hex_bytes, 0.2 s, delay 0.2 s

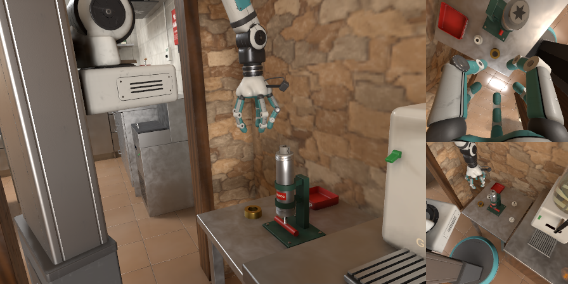R 115 188 899, 0 100 1, -100 0 3, 68, tips 0 -42 147, 40 -13 146, 24 34 147, -25 34 147, -40 -13 147. Base. Camera 1224, -2 25 97, 100 8 0

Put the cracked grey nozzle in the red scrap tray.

96A6D38067F47FD84391D800800800800800800800800800800800800800800800800800800
